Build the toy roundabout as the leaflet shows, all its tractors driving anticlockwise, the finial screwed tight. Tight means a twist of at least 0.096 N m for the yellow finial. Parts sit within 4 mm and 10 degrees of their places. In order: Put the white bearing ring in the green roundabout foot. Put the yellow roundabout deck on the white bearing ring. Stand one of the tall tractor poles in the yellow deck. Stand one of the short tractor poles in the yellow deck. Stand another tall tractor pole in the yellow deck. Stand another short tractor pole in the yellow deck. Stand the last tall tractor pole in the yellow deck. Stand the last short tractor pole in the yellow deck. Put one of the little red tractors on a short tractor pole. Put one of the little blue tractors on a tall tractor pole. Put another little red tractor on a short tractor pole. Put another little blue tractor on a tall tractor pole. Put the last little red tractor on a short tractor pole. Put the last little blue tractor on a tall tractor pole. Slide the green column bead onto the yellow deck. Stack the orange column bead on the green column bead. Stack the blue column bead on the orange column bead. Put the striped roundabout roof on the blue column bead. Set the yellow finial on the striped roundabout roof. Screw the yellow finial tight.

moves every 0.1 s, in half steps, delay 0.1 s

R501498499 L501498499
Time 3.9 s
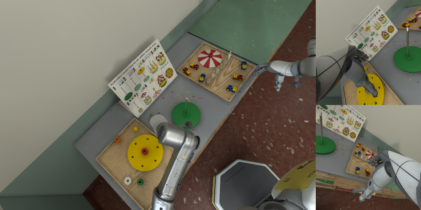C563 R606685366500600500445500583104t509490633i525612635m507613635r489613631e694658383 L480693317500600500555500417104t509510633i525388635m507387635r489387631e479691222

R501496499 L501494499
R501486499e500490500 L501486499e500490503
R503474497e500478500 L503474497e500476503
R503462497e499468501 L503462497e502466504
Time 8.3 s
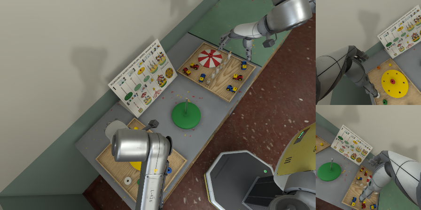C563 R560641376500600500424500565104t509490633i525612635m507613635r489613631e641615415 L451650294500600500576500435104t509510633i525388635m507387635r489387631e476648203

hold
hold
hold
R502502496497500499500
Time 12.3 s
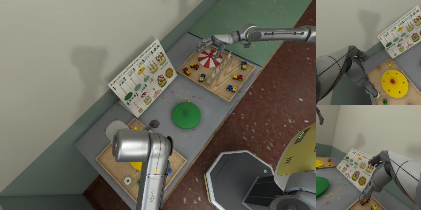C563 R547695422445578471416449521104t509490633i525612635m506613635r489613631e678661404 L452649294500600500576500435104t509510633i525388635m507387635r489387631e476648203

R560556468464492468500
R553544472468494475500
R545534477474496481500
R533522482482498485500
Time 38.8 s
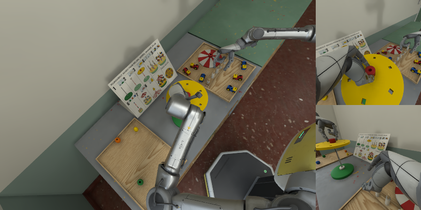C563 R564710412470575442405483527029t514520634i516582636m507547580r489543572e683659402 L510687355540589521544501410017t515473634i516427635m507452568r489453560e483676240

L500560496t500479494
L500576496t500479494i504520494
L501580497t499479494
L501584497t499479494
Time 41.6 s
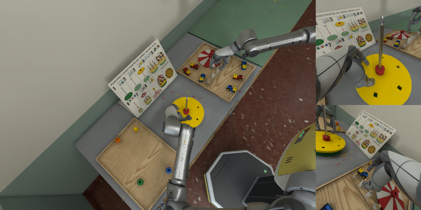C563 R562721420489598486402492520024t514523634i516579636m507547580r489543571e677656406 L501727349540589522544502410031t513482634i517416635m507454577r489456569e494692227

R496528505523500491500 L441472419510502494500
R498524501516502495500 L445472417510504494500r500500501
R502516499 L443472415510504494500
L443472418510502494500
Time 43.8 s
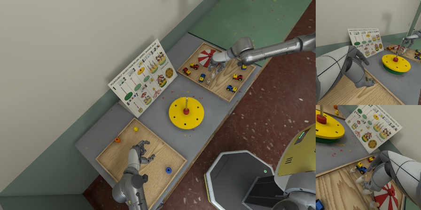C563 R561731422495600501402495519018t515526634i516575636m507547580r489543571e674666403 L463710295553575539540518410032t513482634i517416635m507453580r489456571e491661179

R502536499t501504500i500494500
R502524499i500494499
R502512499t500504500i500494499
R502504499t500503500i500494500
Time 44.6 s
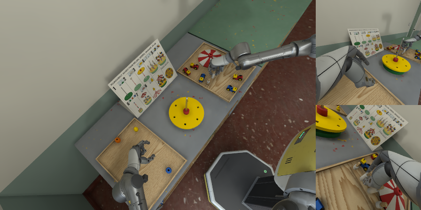C563 R561738422495600501402495519006t516533634i517564636m507547580r489543571e673670402 L463710295553575539540517410032t513482634i517416635m507453580r489456571e491661179

Rt501510497i502488496m500500496r500500497
R502496499t501513496i502487495
R502486499t501514496i502487495m500500496r500500497
R502474499t501514496m500500497r500500497
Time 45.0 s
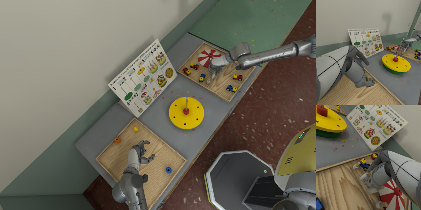C563 R561738422495600501402495519005t516534634i518562635m507547577r489543569e673670402 L463710295553575539540517410032t513482634i517416635m507453580r489456571e491661179

R502464499t501514496m500500497r500500497
R502458499t501514496i502487496m500500497r500500497
R501458497t501515496m500500497r500501497
R497458495500498500500t501515496i502486495m500500497r500501497
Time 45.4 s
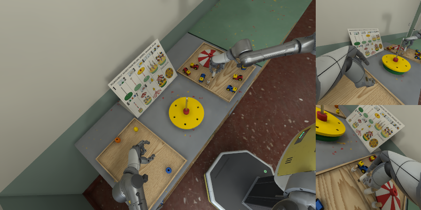C563 R561730422495600501402495519005t516534634i517562635m507547573r490544565e674665404 L463710295553575539540518410032t513482634i517416635m507453580r489456571e491661179

R481446476500492500500t501514496m500500497r500501497
R462434460500486500500t501514496m500500497
R444446443499480498500t501514496m500501497r500501498
R431468429499476498500t501514496
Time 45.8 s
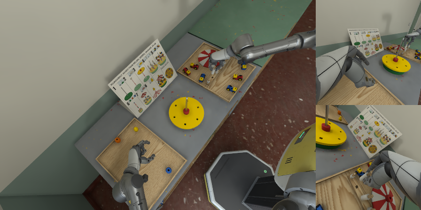C563 R557720418495600501401495514005t516534634i517562635m507547570r489545562e672661406 L463710295553575539540517410032t513482634i517416635m507453580r489456571e491661179

R427488423500474500500t501514496r499502499
R426498421500474500500t501514496
R426504421500474500500t501514496
R424506422498474501500t501514496
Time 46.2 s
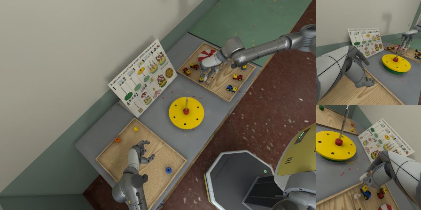C563 R539717400496600500400496493005t516534634i517562635m507548568r489547560e652666408 L463710295553575539540517410032t513482634i517416635m507453580r489456571e491661179

R425506424499474503500t501514496
R427506423501474502500t501514496
R428508424500476500500t501514496
R435512432498478501500t501514496
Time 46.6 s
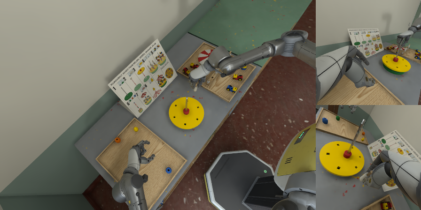C563 R523719383496600499404496474005t516534634i517562635m507548568r488547560e633670406 L463710295553575539540517410032t513482634i517416635m507453580r489456571e491661179

R459520455498486501500t501514496
R484526477501492502500t501514496
R499516494t501514496
Rt501514496
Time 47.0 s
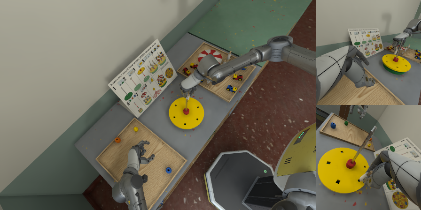C563 R515723375496600499407496464005t516534634i517562635m507548568r488547560e626673403 L462710295553575539540518410032t513482634i517416635m507453580r489456571e491661179

Rt501514496
Rt501514496
Rt501514496
Rt501514496
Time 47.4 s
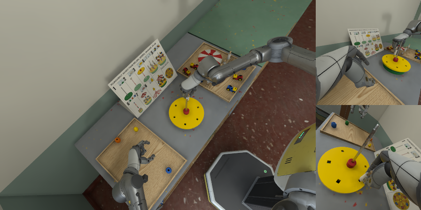C563 R515724375496600499407496464005t516534634i517562635m507548568r488547560e626673403 L463710295553575539540518410032t513482634i517416635m507453580r489456571e491661179

Rt501514496
R505498501t501514496
Rt501514496
R503500501t501514496
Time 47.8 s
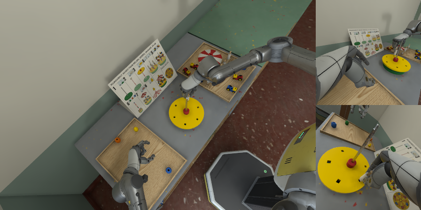C563 R515724375496600499407496464005t516534634i517562635m507548568r488547560e626673403 L463710295553575539540518410032t513482634i517416635m507453580r489456571e491661179

Rt501514496e495494503
Rt501514496
Rt501514496
R503496501t501514496
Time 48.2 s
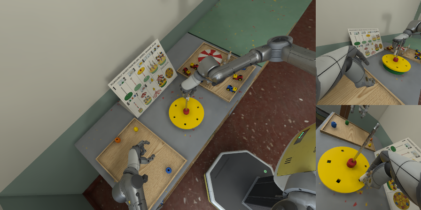C563 R515724375496600499407496464005t516534634i517562635m507548568r488547560e626672404 L463710295553575539540518410032t513482634i517416635m507453580r489456571e491661179

Rt501514496
Rt501514496
Rt501514496
R502500499499500498500t501514496
R498500501498500497500t501514496
R497502502497498495500t501514496
R497506502496498493500t501514496
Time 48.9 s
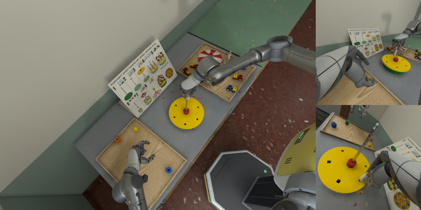C563 R514724375498600498407497464005t516534634i517562635m507548568r488547560e624671404 L463710295553575539540518410032t513482634i517416635m507453580r489456571e491661179

R498508501497498495500t501514496
R501508502t501514496
R504510500t501514496
R504512500t501514496
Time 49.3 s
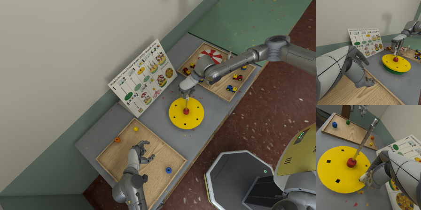C563 R514726375501600496407499463005t516534634i517562635m507548568r488547560e623671404 L462710295553575539540518410032t513482634i517416635m507453580r489456571e491661179

R503512501t501514496
Rt501514496
Rt501514496
Rt501514496
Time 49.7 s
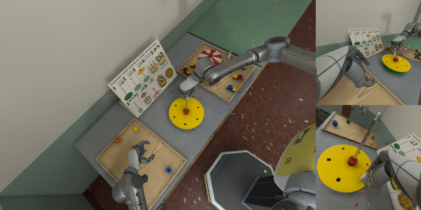C563 R514728375501600496407499463005t516534634i517562635m507548568r488547560e623672403 L462710295553575539540518410032t513482634i517416635m507453580r489456571e491661179

Rt501514496
Rt501508498i501492498
Rt500501500i500499500
Rt500499500i500501500
R502498499500498500500
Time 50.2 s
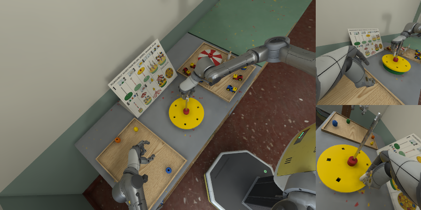C563 R514728375501600496407499463006t516533634i517563636m507548568r488547560e623672403 L463710295553575539540518410032t513482634i517416635m507453580r489456571e491661179

Rt500499500i500501500
Ri500501500
R504492500t499496499i499504499
R504478500t499493499i499510499m500499505r500498505
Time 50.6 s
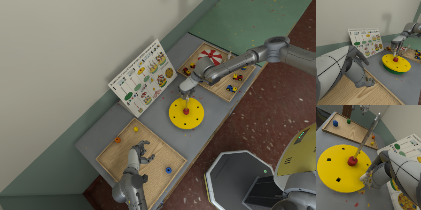C563 R514728375501600496407499462009t515532634i517565636m507548568r488547560e623672403 L462710295553575539540518410032t513482634i517416635m507453580r489456571e491661179

R508458505t498490500i499513500m500499504r501497507
R513436511m500499508r501497507
R529434524500502500500t499496500i500505500r500499506
R552458548501502502500t500501500i500502500m500500507
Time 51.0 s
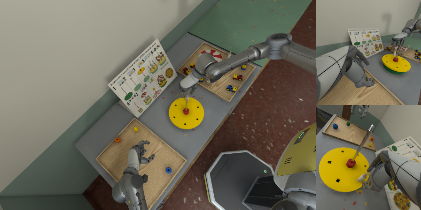C563 R515718377500600496407499463024t514522634i516577636m507547574r489544567e626665407 L462710295553575539540518410032t513482634i517416635m507453580r489456571e491661179

R569486563501502502500t500501500m500500502r500500503
R574510567499502503500m500500502
R573526566499502503500m500500502
R570534565501504502500
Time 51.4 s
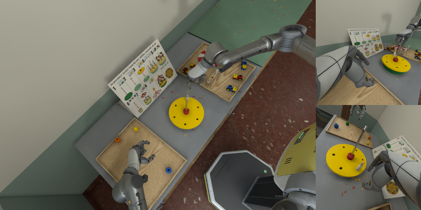C563 R529717390498600497407497464024t514523634i516579635m507547578r489543571e642662410 L463710295553575539540518410032t513482634i517416635m507453580r489456571e491661179

R569536563501504502500
R570536565501502502500
R571536562501502502500
R566538558501502502500
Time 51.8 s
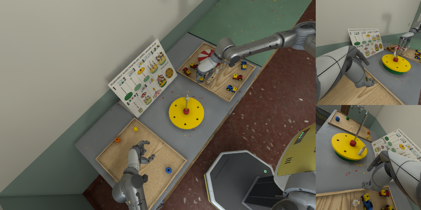C563 R543724404497600498406496466024t514523634i516579635m507547580r489543571e656660410 L463710295553575539541518410032t513482634i517416635m507453580r489456571e491661179

R552536548501502502500e530496496
R531532528e512500497
R513522511
R505512501
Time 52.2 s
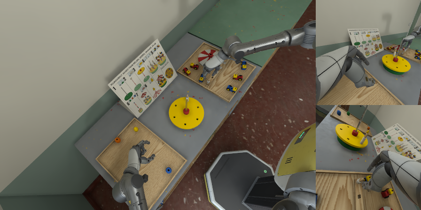C563 R553732413495600498406495467024t514523634i516579635m507547580r489543571e661660409 L463710295553575539540518410032t513482634i517416635m507453580r489456571e491661179

hold
hold
hold
hold
hold
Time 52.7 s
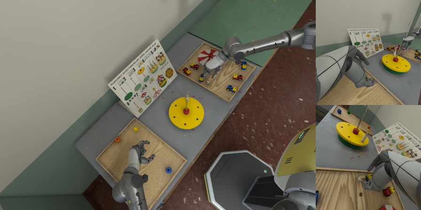C563 R553733413496600498406495467024t514523634i516579635m507547580r489543571e661660409 L463710295553575539540517410032t513482634i517416635m507453580r489456571e491661179

R499498498
hold
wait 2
R502508499t500503500i500496500
R502520499t501505500i500495500
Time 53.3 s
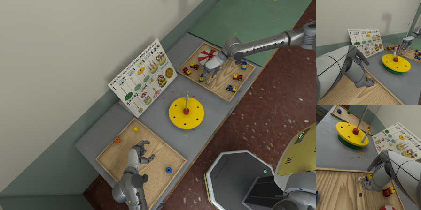C563 R553734413496600498406495467023t514523634i516578636m507547580r489543571e661661409 L463710295553575539540518410032t513482634i517416635m507453580r489456571e491661179

R502534499i500494500
R502540499t501504500i500494500
R502534496501500502500t500503500i500494500
R503524498t500503500i500494500
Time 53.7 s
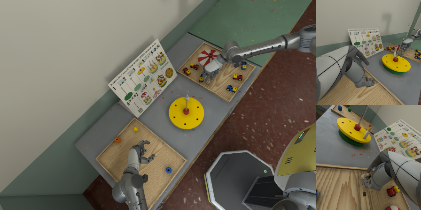C563 R552741413496600498406495467015t515528634i516572636m507547580r489543571e659664408 L463710295553575539540517410032t513482634i517416635m507453580r489456571e491661179

R502514499t501504500i501494500
Rt501504500i501494500
Rt501504500i501494500
Rt500504500i500494500
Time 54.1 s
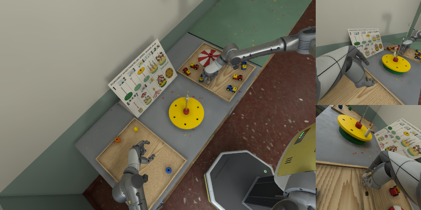C563 R552744413495600498406495467007t516533634i517565636m507547580r489543571e659666407 L463710295553575539540517410032t513482634i517416635m507453580r489456571e491661179

Rt499500500i500497499
Rt500505498i501493497m500500499r500500499
Rt501511497i502488495m500500496r500500497
Rt501515496i502486495
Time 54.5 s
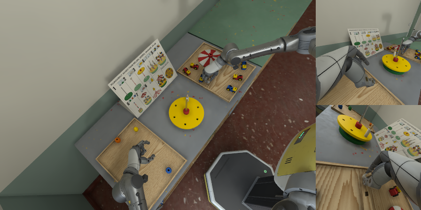C563 R552743413495600498406495467006t516532634i517563635m507547580r489543571e659666407 L463710295553575539540518410032t513482634i517416635m507453580r489456571e491661179

R503486498t501514496m500500496r500500497
R503472498t501514496m500500497r500500497
R502462499t501513496m500500497r500500497
R502460499t501513496m500500497r500500497
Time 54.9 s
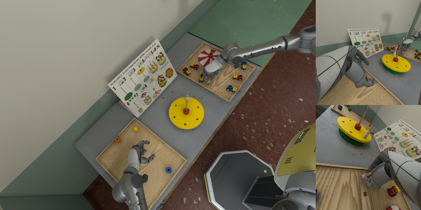C563 R553739413495600499406495467005t516534634i517562635m507547574r489544566e660664408 L463710295553575539540518410032t513482634i517416635m507453580r489456571e491661179

R499462494500502500500t500509498i501490497m500500497r500501497
R495468484500504500500t500505498i501494498m500500497r500501497
R484472458500510500500t500505499m500500497
R470474432500518500500t500506498m500501498r500501499
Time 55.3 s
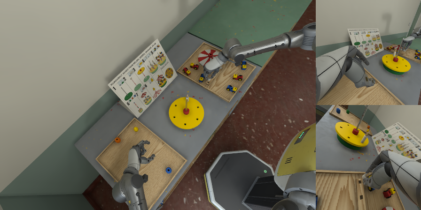C563 R551732409495600499404495471006t516533634i517562635m507547571r489544563e661662408 L463710295553575539540517410032t513482634i517416635m507453580r489456571e491661179

R461480414500524500500t500508498
R460484407500526500500t500509498i501493498r500501499
R459486406498526501500t501510497i502491497m500500499r500501499
R457486407499526503500t501512497i502489497m500500498
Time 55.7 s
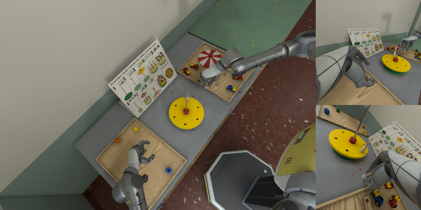C563 R543729392496600499401496487006t516533634i517563635m507548570r489546562e659670405 L463710295553575539540518410032t513482634i517416635m507453580r489456571e491661179

R458486408501526502500t501513497i502487496r500501499
R460488407500526500500t501514496i502486495
R461492409500526500500t501514496
R463500417500524500500t501514496
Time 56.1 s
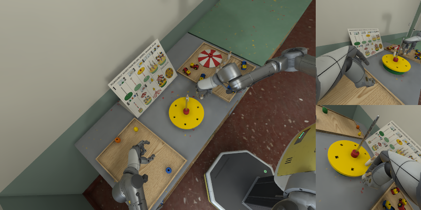C563 R533726370495600500401495509005t516534634i518562636m507548568r489547561e644690394 L463710295553575539540517410032t513482634i517416635m507453580r489456571e491661179

R478512445500514500500t501514496
R492522475502506499500t501514496
R501516495t501514496
Rt500509498i501491497
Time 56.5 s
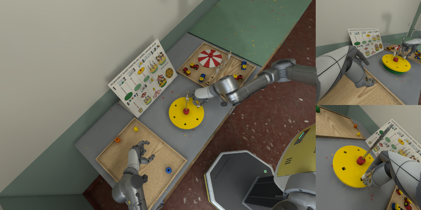C563 R530729363496600501401496516005t516534634i518562636m507548568r489547561e639696388 L463710295553575539540518410032t513482634i517416635m507453580r489456571e491661179

R503500501t500506498i500495498
Rt500506498m500500501r500499501
Rt500506498
Rt500506499m499500502
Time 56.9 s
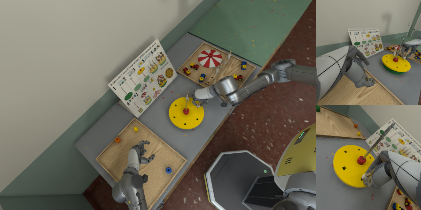C563 R529729363496600501401496516006t516533634i517563635m507548569r489546561e639696388 L462710295553575539540518410032t513482634i517416635m507453580r489456571e491661179

hold
hold
hold
R501500502499502498500
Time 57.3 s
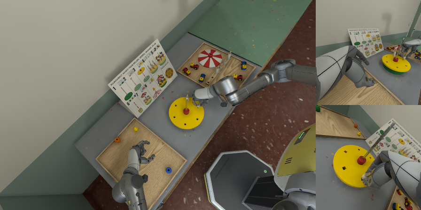C563 R530729363496600501401496516006t516533634i517563635m507548570r489546562e639696388 L463710295553575539540518410032t513482634i517416635m507453580r489456571e491661179

R500504504498502497500
R500506504499502494500
R502508503499502494500
R501508502
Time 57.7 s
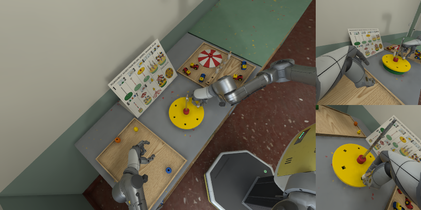C563 R529731363500600500402500518006t516533634i517563635m507548570r489546562e637696388 L462710295553575539540518410032t513482634i517416635m507453580r489456571e491661179

R502510499
R503512498
R503514501
R503508501
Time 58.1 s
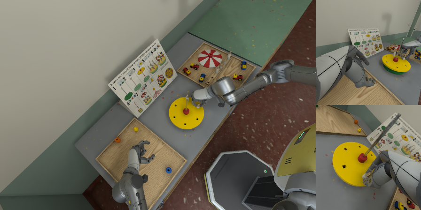C563 R529734363500600500402500518006t516533634i517563635m507548570r489546562e637697387 L463710295553575539540518410032t513482634i517416635m507453580r489456571e491661179

hold
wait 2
Rt500506498r500500501
Rt500506498
Rt500506498
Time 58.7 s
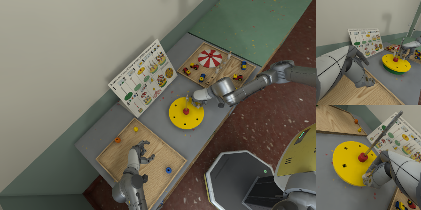C563 R529734363500600500402500518006t516533634i517563635m507548570r489546562e638697387 L463710295553575539540518410032t513482634i517416635m507453580r489456571e491661179

Rt500506499
R503498501t500506499
Rt500506499
Rt500505499i501495499
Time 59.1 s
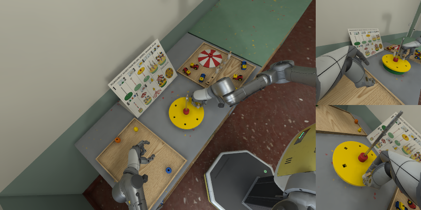C563 R529734363500600500402500518006t516533634i517563635m507548570r489546562e638697387 L463710295553575539540518410032t513482634i517416635m507453580r489456571e491661179

Rt500502500i500498500
R503498501500498500500t500499500i500501500
hold
Rt500499499i500501499
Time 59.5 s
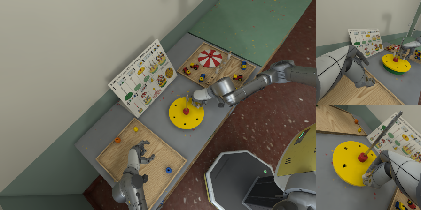C563 R529734363500600500401500517007t516533634i517564636m507548570r489546562e638697387 L463710295553575539540518410032t513482634i517416635m507453580r489456571e491661179

Rt500499500
R503496501t499497500i499503500
R503484501t499494500i499509500m500500502r500499503
R505468504t498491500i499512500m500498504r500499505
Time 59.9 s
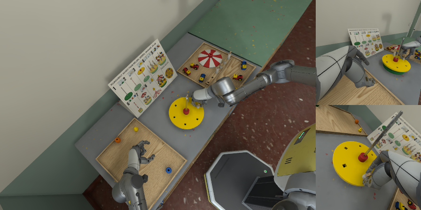C563 R529734364500600500401500517010t515531634i517565635m507548570r489546562e638697388 L463710295553575539540518410032t513482634i517416635m507453580r489456571e491661179

R519458528500498500500t499492500i500511500m500499504r500499506
R536460555500494500500t499496500m500498505r500499505
R549472576499492503500t500499500m500499504r500499504e562446544
R556488588499492503500t500501500m500500505e574444541
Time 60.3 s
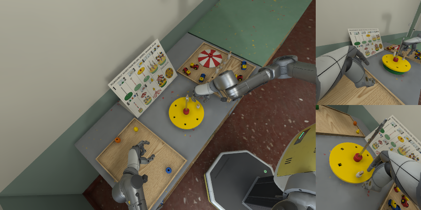C563 R533726369500600500401500515024t514522634i516578635m507547575r489544569e641692393 L462710295553575539540518410032t513482634i517416635m507453580r489456571e491661179

R559496593499492503500
R559498593499492503500
R556496592501492502500
R556498592501490502500
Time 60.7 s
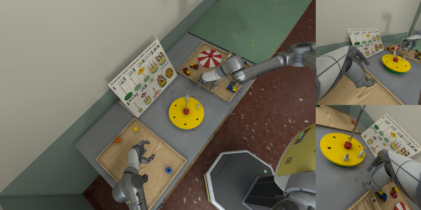C563 R546725391497600500400498508024t514523634i517579635m507547580r489544571e661676402 L463710295553575539541518410032t513482634i517416635m507453580r489456571e491661179

R556498592501490502500
R558498591499492503500
R558498591498492501500
R559496593501492502500
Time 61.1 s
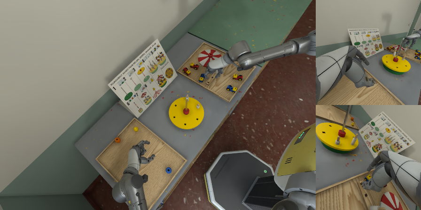C563 R556725409496600500400496502024t514523634i517579635m507547580r489544571e670666404 L463710295553575539541518410032t513482634i517416635m507453580r489456571e491661179

R555498590501492502500
R550504582501492502500
R536512555
R519518528500498500500
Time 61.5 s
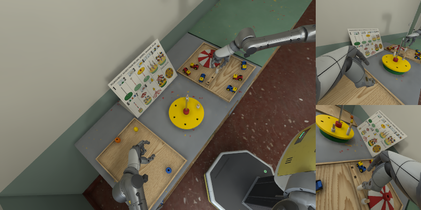C563 R568725430495600500400495495024t514523634i517579635m507547580r489544571e676654407 L463710295553575539540518410032t513482634i517416635m507453580r489456571e491661179

R509512511
hold
hold
hold
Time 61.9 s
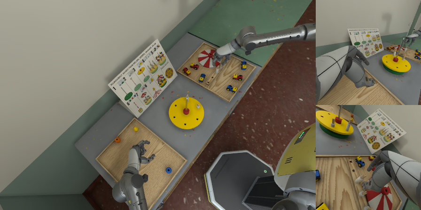C563 R569728432495600500400495494024t514523634i517579635m507547580r489544571e676654407 L463710295553575539540517410032t513482634i517416635m507453580r489456571e491661179

hold
hold
R501500497
hold
R501498497
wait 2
R502510499t500502500
